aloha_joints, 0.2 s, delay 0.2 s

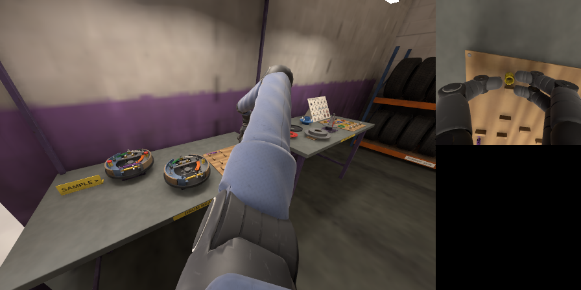R joints 21 117 -78 64 -47 44 -81, 117 -1172 23, -1 0 -100, -77 64 1, 20, tips 0 -22 158, 15 21 160, -15 21 160. Torso joints 600. Base. Head -76 27. Camera 73 -100 577, 22 -86 -46, -97 -24 0
[0.361, 2.034, -1.354, 1.122, -0.826, 0.762, -1.413, 0.13, 0.000, -0.022, 0.158, 0.015, 0.021, 0.160, -0.015, 0.021, 0.160, 0.600, 0.000, 0.000, 0.000, -1.324, 0.468]

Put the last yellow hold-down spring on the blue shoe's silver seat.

[0.369, 2.028, -1.362, 1.125, -0.819, 0.752, -1.408, 0.13, 0.000, -0.022, 0.158, 0.015, 0.021, 0.160, -0.015, 0.021, 0.160, 0.600, 0.000, 0.000, 0.000, -1.324, 0.468]
